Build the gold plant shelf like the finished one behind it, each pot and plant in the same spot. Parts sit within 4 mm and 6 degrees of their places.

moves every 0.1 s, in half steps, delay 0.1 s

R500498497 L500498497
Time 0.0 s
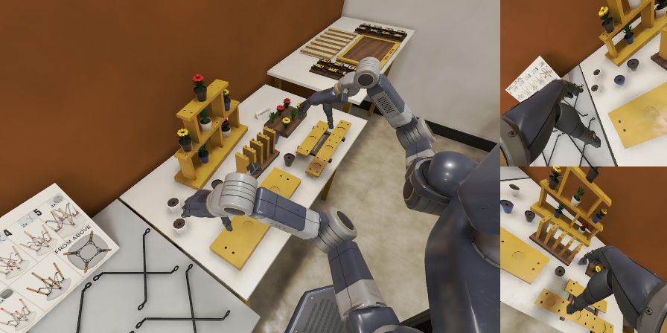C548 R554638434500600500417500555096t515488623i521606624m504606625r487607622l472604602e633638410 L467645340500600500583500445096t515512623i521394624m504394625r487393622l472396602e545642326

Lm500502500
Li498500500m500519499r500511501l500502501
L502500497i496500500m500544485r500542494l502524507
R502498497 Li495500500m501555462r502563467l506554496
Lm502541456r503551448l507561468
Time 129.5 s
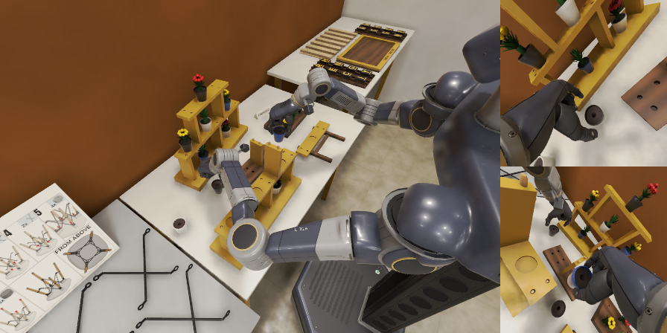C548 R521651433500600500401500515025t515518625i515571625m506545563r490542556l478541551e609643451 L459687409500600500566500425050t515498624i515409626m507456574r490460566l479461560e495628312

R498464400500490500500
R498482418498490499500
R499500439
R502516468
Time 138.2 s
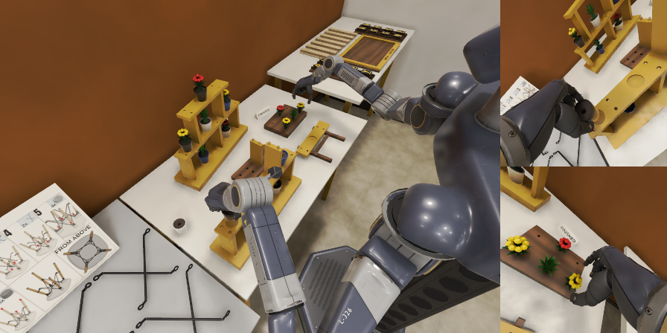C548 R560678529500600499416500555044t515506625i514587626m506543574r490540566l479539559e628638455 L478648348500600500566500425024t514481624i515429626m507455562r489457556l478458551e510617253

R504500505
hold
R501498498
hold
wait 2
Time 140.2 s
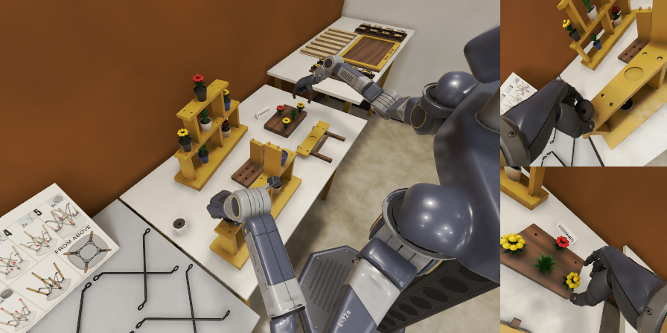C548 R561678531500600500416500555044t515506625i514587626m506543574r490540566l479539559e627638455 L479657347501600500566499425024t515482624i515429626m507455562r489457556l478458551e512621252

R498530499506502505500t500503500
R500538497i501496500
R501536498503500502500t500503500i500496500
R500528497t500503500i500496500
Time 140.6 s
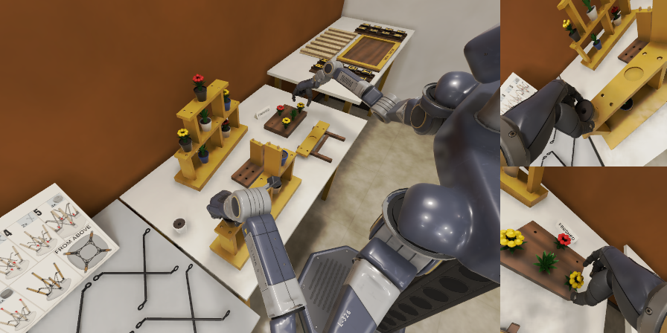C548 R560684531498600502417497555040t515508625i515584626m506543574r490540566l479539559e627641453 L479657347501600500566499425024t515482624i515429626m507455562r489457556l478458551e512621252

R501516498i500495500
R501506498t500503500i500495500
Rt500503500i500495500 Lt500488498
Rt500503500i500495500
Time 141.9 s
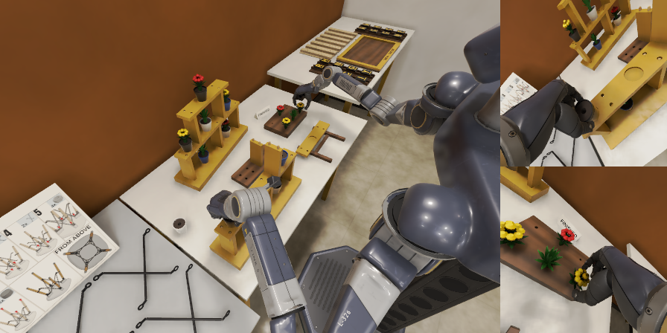C548 R560688531497600503417496555030t515514624i515575626m506544569r490540561l479539556e627643452 L479657347501600500566499425024t515481624i515429626m507455562r489457556l478458551e512621252

R501496498m500501498r499501498l500501498 Lt500491499i502510498
R501484498 Lt500497500i501503500
R501466498 Lt500501500i500499500
R501444498 Lt500502500i499498500
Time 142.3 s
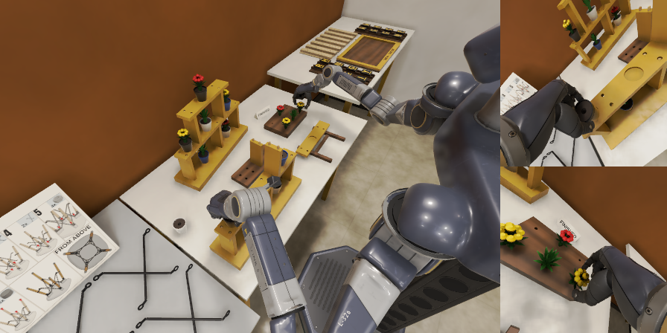C548 R560686531497600503417496555030t515514624i515575626m506544567r490541559l478540554e627643452 L479657347501600500566499425026t515482625i515428626m507455562r489457556l478458551e512621252

R498426496e507472518 L501498498t500503500i500497500
R490410487500498500500e508466519 Lt500504500i500496500
R479406474e502468517 L501494498t500511500i500487500m500501505r500502504l501502502
R461426452498496499500e495482509 L502484497t500515500i500482500m500502507r500501503l501502506
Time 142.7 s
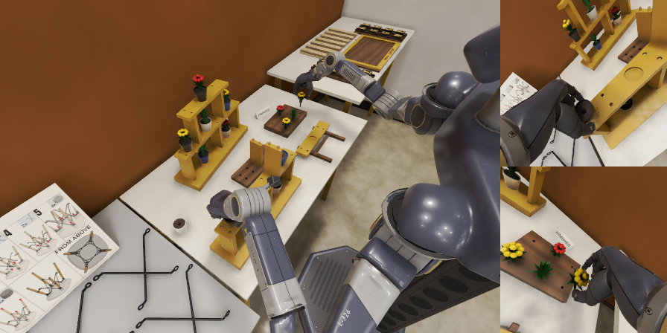C548 R559672530497600503416496555031t515514624i515575626m506545567r490541559l478541553e629638455 L479657347501600500566499425030t515485625i515425626m507455562r489457556l478458551e512621252

R446450433498492499500e489496504 L500472497t500511500m500501509r500502507l500501504
R436468423498492499500e483504499 L495452494r500501504l500500503
R432476420500492500500e478506499 L485442483500498500500m499500505r500500504l500500502
R431480419500492500500e476504499 L460466464500496500500r500500502
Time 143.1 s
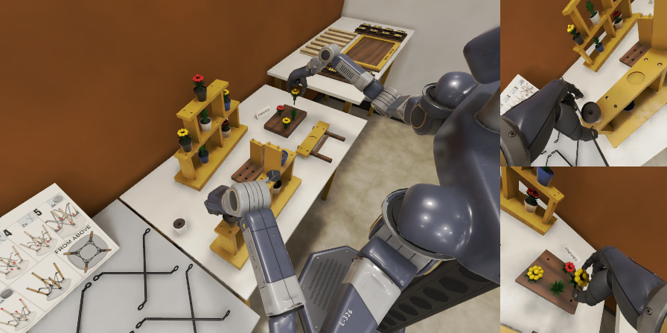C548 R546659515498600503414497551031t515514624i515575626m506545567r490541559l478540553e627636456 L478649346501600500566499425052t515499625i515407626m507457572r490459562l478460556e511618252

R434480419497492500500e470500500 L434498442500494500500r500500502l501500502
R433480416497492500500e467498500 L422516430502492501500r500500502
R433480416500492500500 L421522429500492500500r500500502l501500502
R439480415500492500500 L421524432500492500500i500501500r500501501
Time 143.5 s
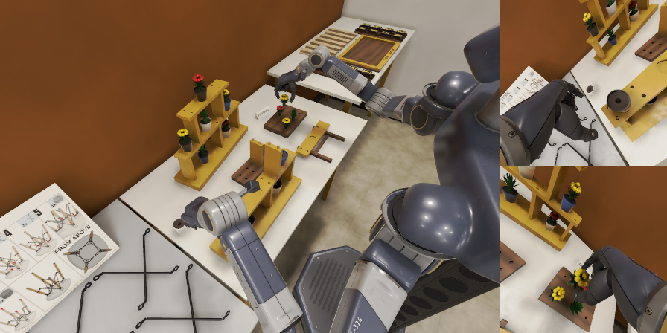C548 R531655497498600502411497545030t515514624i515575626m506545567r490541559l478540553e622637456 L463648334501600500570500429052t515499625i515407626m506457574r490459565l479460558e514617248

R443480413498490499500 L423524433499492502500r500501501e509512495
R447482411498490499500 L426524433500492503500e504504498
R450480411500492500500 L426522433500492503500
R453478406500492500500e461490498 L429520435499492502500
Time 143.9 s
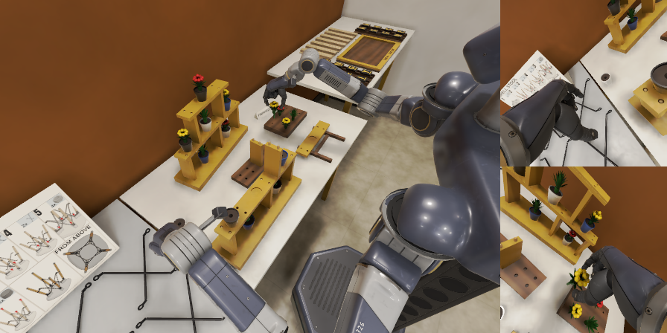C548 R518651478498600502408498539030t515514624i515575626m506545567r490541559l478540553e613636456 L446654319501600500574500433051t515499625i515408626m506457574r490460566l479461559e517620246

R457480404500492500500e458486498 L434518442499492502500
R459482406499492502500 L445516453500494503500
R459482406497492500500 L460512464502496501500
R459480406498492499500 L474506475500496500500
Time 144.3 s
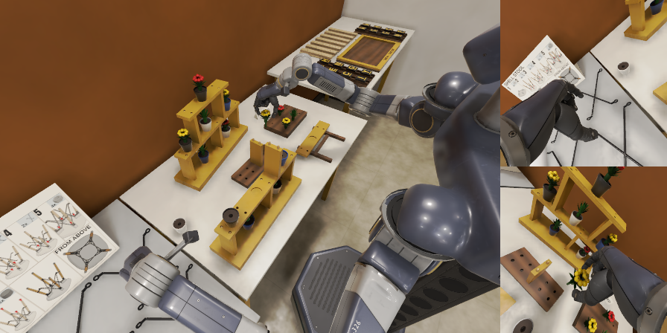C548 R508647457498600501406498534030t515514624i515575626m506545567r490541559l478540553e604634455 L432658308500600500577500437051t515499625i515408626m506457574r490460566l479461559e516621248

R460480404500492500500e443480486 L484504485
R460480404500492500500e442478483
R462480405500492500500e436476478 L501498498
R462480405500492500500e437478474
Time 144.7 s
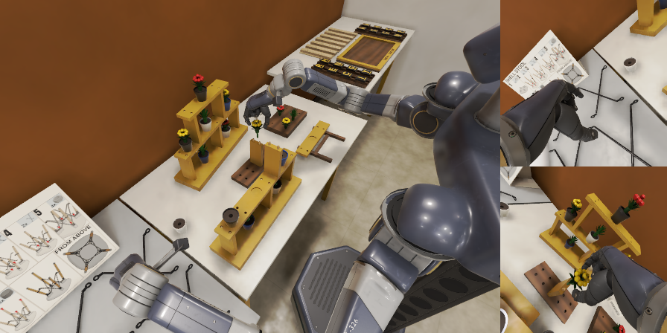C548 R499643436499600501404498528030t515514624i515575626m506545567r490541559l478540553e592630452 L428659305500600500578500438051t515499625i515408626m506457574r490460566l479461559e514621250

R465482405498492499500e438478470
R466482403497492500500e438478465
R470480401499492502500e441478462
R476480401500492500500e442474458
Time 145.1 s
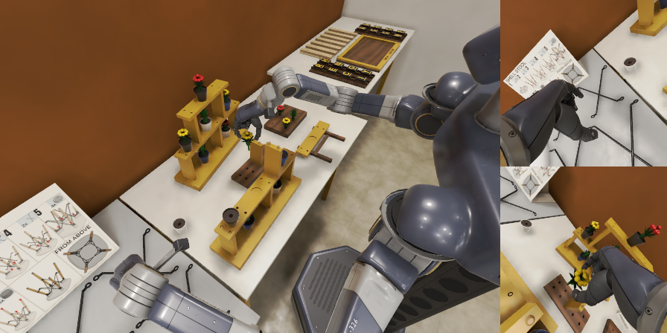C548 R490639414499600500403499522030t515514624i515575626m506545567r490541559l478540553e578625445 L428659304500600500578500438051t515499625i515408626m506457574r490460566l479461559e514621249

R478480400500492500500
R481482400500492500500
R485482398500494500500
R486482396499494502500
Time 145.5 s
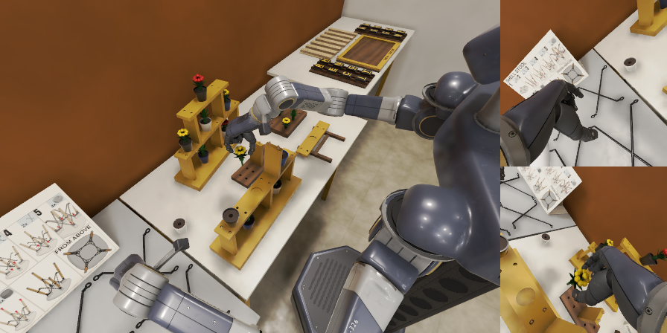C548 R485635392500600501401500517030t515514624i515575626m506545567r490541559l478541553e566620435 L428659304500600500578500438051t515499625i515408626m506457574r490460566l479461559e514621249

R486482396499492502500e457474442
R488482397500492500500e459472436
R487480399500492500500e461470430
R488482397497492500500e464474425
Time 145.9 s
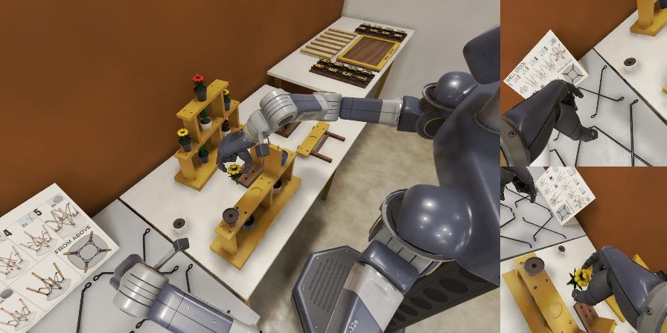C548 R482631369500600501401500511030t515514624i515575626m506545567r490541559l478541553e556615422 L428659305500600500578500438051t515499625i515408626m506457574r490460566l479461559e514621249

R488486400497494500500e472474428
R490498421500494500500e480486437
R494512445e490498457
R499522474
